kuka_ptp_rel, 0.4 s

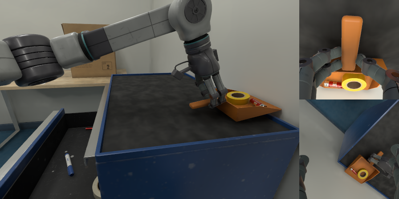R joints 157 27 -104 88 138 -104 -29, 526 -114 1261, 0 0 -100, 0 100 0, 126, tips 0 -75 146, 12 74 147, -12 74 147. L joints 96 23 -66 75 -104 84 94, 692 13 1003, 30 -27 -91, 70 72 2, 17, tips 0 17 145, 12 -17 146, -12 -17 146. Torso joints 179. Camera 262 -63 1159, 77 52 -37, 56 -83 1

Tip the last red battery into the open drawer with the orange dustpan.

L: PTP_REL {A1 -1.35, A2 1.86, A3 0.66, A4 2.79, A5 -0.52, A6 -2.71, A7 0.64}
L: GRIP(2.6)
